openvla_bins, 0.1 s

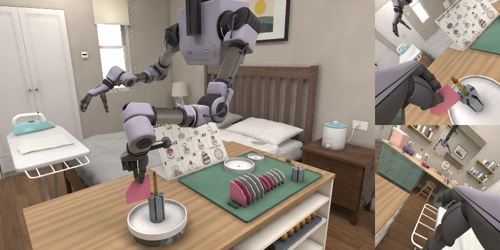R -473 -77 1324, -11 98 14, -83 -1 -56, 96, tips 15 -12 123, 26 105 124, 5 106 125, -16 106 122, -40 102 103. L -155 178 853, 0 95 31, 40 28 -87, 0, tips 15 -40 124, 21 -55 125, 5 -54 125, -12 -43 56, -28 -40 51. Base. Camera 603, -4 -96 -26

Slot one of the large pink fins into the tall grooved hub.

128 128 128 128 128 128 255 128 128 128 128 128 128 128 128 128 128 128 128 128 128 128 128 128 128 128 128 128 0 128 128 128 128 128 128 128 128 128 128 128 128 128 128 128 128 128 128
